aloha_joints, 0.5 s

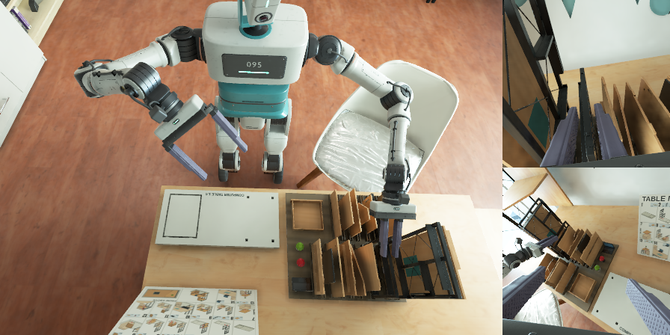R joints 99 48 -65 104 104 -71 -131, 505 -71 501, 38 65 -66, 35 -76 -55, 128. L joints 38 65 -44 86 46 -29 -152, 668 468 211, 86 0 -50, 0 -100 -1, 26. Torso joints 380. Base. Camera 819 5 1108, -44 0 -90, -4 100 2
[0.658, 1.130, -0.762, 1.495, 0.803, -0.502, -2.649, 0.20, 1.734, 0.830, -1.128, 1.814, 1.810, -1.236, -2.287, 1.00, 0.380, 0.000, 0.000, 0.000]

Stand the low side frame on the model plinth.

[0.705, 1.063, -0.791, 1.398, 0.821, -0.484, -2.710, 0.20, 1.733, 0.830, -1.128, 1.814, 1.811, -1.235, -2.288, 1.00, 0.380, 0.000, 0.000, 0.000]
